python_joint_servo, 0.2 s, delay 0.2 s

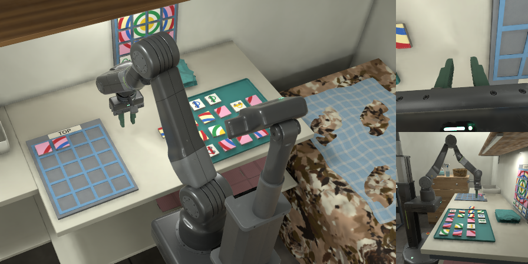R joints -12 42 89 0 49 13, 552 38 77, 0 -1 -100, 1 100 -1, 29. Torso joints 419. Base. Camera -678 526 1473, 57 -37 -74, -47 -88 7
arm.servo_j([-0.211, 0.727, 1.557, -0.007, 0.859, 0.228])
arm.gripper.move(0.029)
torso.move(0.419)
base.move(0.000, 0.000, 0.000)

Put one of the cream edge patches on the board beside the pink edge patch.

arm.servo_j([-0.206, 0.724, 1.559, -0.007, 0.861, 0.224])
arm.gripper.move(0.059)
